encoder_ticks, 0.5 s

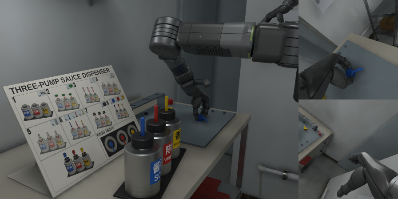R joints -55 144 54 48 138 -65 -31, 630 -317 369, 0 0 -100, 83 56 0, 96, tips 15 -12 123, 21 106 124, 4 106 125, -13 107 122, -28 104 102. L joints 95 45 -123 91 125 -29 -49, 487 174 30, 0 0 -100, -35 94 0, 22, tips 15 -26 124, 24 -64 125, 6 -64 125, -9 -40 59, -21 -39 53. Torso joints 329. Base. Camera -482 796 421, 89 -36 -27, -37 -93 0
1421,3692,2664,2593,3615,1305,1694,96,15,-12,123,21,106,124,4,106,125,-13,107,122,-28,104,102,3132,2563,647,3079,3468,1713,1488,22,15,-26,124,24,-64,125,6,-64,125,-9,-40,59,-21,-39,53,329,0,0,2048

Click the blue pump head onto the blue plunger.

1423,3691,2664,2595,3614,1305,1695,96,15,-12,123,21,106,124,4,106,125,-13,107,122,-28,104,102,3230,2676,626,3234,3351,1690,1635,8,17,-43,120,23,-56,122,6,-57,122,-10,-41,56,-21,-41,52,329,0,0,2048
